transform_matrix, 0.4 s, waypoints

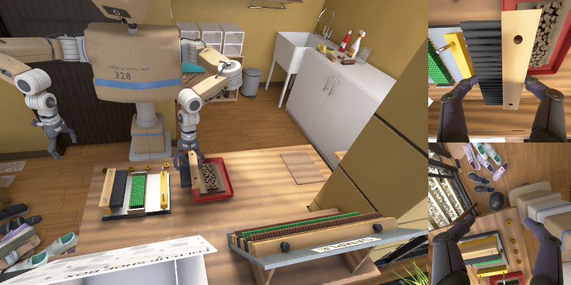R 342 -301 986, 0 0 -100, -96 29 0, 91, tips 0 -54 146, 0 53 147. L 460 207 947, 24 -2 -97, -1 100 -2, 74, tips 0 47 146, 0 -44 146. Base. Camera 1096 153 1689, -72 18 -68, 16 98 8
right matrix: -0.288 -0.958 0.000 0.342 -0.958 0.288 0.001 -0.301 -0.001 0.000 -1.000 0.986; gripper: 0.091; thumb: 0.000 -0.054 0.146; index: 0.000 0.053 0.147
left matrix: -0.970 -0.007 0.244 0.460 -0.012 1.000 -0.017 0.207 -0.244 -0.019 -0.970 0.947; gripper: 0.074; thumb: 0.000 0.047 0.146; index: 0.000 -0.044 0.146
base: 0.000 0.000 0.000

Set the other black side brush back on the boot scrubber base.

right matrix: -0.288 -0.958 0.000 0.342 -0.958 0.288 0.002 -0.302 -0.001 0.001 -1.000 0.985; thumb: 0.000 -0.055 0.146; index: 0.000 0.054 0.147
left matrix: -0.969 -0.007 0.246 0.488 -0.014 1.000 -0.027 0.070 -0.245 -0.030 -0.969 0.973; gripper: 0.060; thumb: 0.000 0.016 0.140; index: 0.000 0.000 0.134
